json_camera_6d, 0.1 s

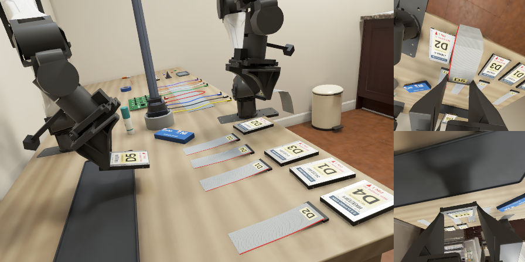R -194 56 548, 58 69 43, -24 -36 90, 69. L 175 -99 688, -4 95 31, 43 29 -85, 47. Camera 1104, -15 -91 -39
{"right": {"position": [-0.194, 0.056, 0.548], "rotation": [-0.779, 0.625, 0.037, -0.242, -0.355, 0.903], "gripper": 0.069}, "left": {"position": [0.175, -0.099, 0.688], "rotation": [0.902, -0.095, 0.421, 0.429, 0.294, -0.854], "gripper": 0.047}}

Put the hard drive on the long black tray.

{"right": {"position": [-0.213, 0.076, 0.525], "rotation": [-0.713, 0.698, 0.066, -0.237, -0.329, 0.914], "gripper": 0.059}, "left": {"position": [0.194, -0.089, 0.678], "rotation": [0.923, -0.010, 0.384, 0.368, 0.307, -0.877], "gripper": 0.037}}
